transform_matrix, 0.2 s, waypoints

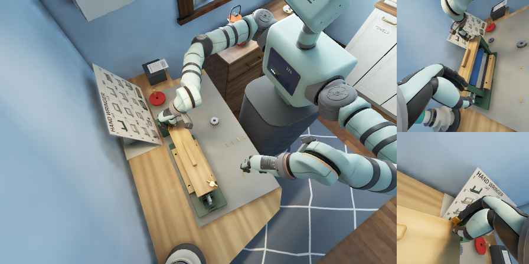R 630 1 223, -1 -1 -100, 88 -47 0, 9, tips 13 28 104, 18 48 105, 3 51 106. L 451 313 315, 0 0 -100, -77 64 0, 23, tips 13 -21 105, 17 -57 105, 4 -57 105. Base. Camera 642 394 875, -14 -43 -89, -91 42 -6
right matrix: 0.466 0.885 -0.007 0.630 0.885 -0.466 -0.010 0.001 -0.012 -0.001 -1.000 0.223; gripper: 0.009; thumb: 0.013 0.028 0.104; index: 0.018 0.048 0.105; middle: 0.003 0.051 0.106
left matrix: -0.641 -0.767 0.001 0.451 -0.767 0.641 -0.002 0.313 0.001 -0.002 -1.000 0.315; gripper: 0.023; thumb: 0.013 -0.021 0.105; index: 0.017 -0.057 0.105; middle: 0.004 -0.057 0.105
base: 0.000 0.000 0.000

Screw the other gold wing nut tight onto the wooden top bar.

right matrix: 0.575 0.818 -0.003 0.631 0.818 -0.575 0.012 0.001 0.008 -0.010 -1.000 0.219; gripper: 0.000; thumb: 0.013 0.041 0.099; index: 0.017 0.041 0.102; middle: 0.004 0.043 0.102
left matrix: -0.641 -0.767 0.001 0.451 -0.767 0.641 -0.001 0.312 0.001 -0.002 -1.000 0.315; middle: 0.004 -0.057 0.106
base: 0.000 0.000 0.001
